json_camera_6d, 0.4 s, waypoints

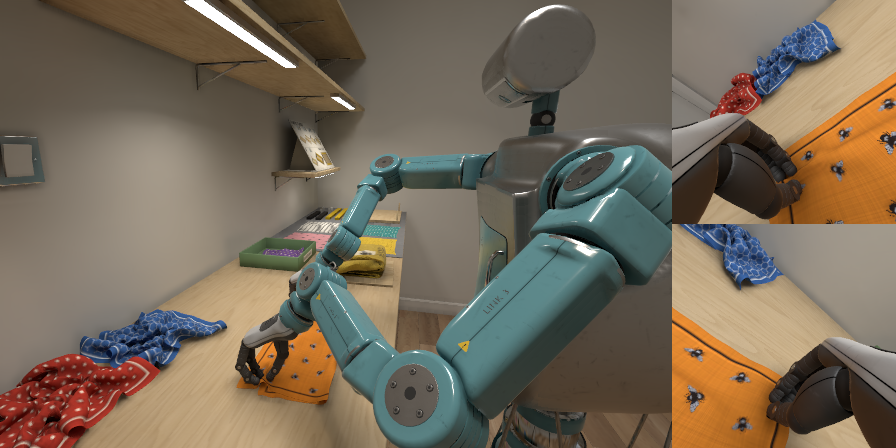R -90 230 909, -3 97 23, -92 -12 36, 1, tips 15 41 124, 21 55 125, 4 58 125. L -136 291 640, -3 98 22, 100 4 -2, 7, tips 16 -39 122, 21 -58 124, 4 -62 124. Base. Camera 1220, 1 -98 -22
{"right": {"position": [-0.090, 0.230, 0.909], "rotation": [-0.380, 0.197, -0.904, -0.925, -0.116, 0.363], "gripper": 0.001, "thumb": [0.015, 0.041, 0.124], "index": [0.021, 0.055, 0.125], "middle": [0.004, 0.058, 0.125]}, "left": {"position": [-0.136, 0.291, 0.640], "rotation": [0.027, -0.218, 0.975, 0.999, 0.039, -0.019], "gripper": 0.007, "thumb": [0.016, -0.039, 0.122], "index": [0.021, -0.058, 0.124], "middle": [0.004, -0.062, 0.124]}, "base": [0.000, 0.000, 0.000]}

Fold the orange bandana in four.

{"right": {"position": [-0.090, 0.233, 0.909], "rotation": [-0.381, 0.198, -0.903, -0.924, -0.118, 0.364], "gripper": 0.000, "thumb": [0.015, 0.047, 0.124], "index": [0.021, 0.047, 0.125], "middle": [0.004, 0.050, 0.125]}, "left": {"position": [-0.136, 0.295, 0.641], "rotation": [0.027, -0.225, 0.974, 0.999, 0.043, -0.018], "gripper": 0.000, "thumb": [0.016, -0.043, 0.121], "index": [0.021, -0.054, 0.122], "middle": [0.004, -0.058, 0.124]}, "base": [0.000, 0.000, 0.000]}
